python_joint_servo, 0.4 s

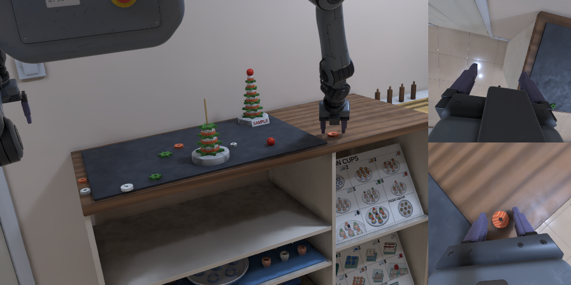R joints 34 78 -100 61 6 -1 -57, 337 -774 27, 48 -31 -82, -56 -83 -1, 56. L joints 9 -5 4 111 -18 -103 13, 511 227 210, 29 0 -96, 0 -100 0, 94. Torso joints 683. Base. Camera -824 73 513, 89 -31 -34, -36 -93 -10
right.servo_j([0.589, 1.362, -1.749, 1.061, 0.097, -0.020, -0.998])
right.gripper.move(0.056)
left.servo_j([0.160, -0.081, 0.064, 1.938, -0.308, -1.804, 0.228])
left.gripper.move(0.094)
torso.move(0.683)
base.move(0.000, 0.000, 0.000)

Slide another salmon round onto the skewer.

right.servo_j([0.562, 1.334, -1.734, 1.023, 0.107, -0.013, -0.993])
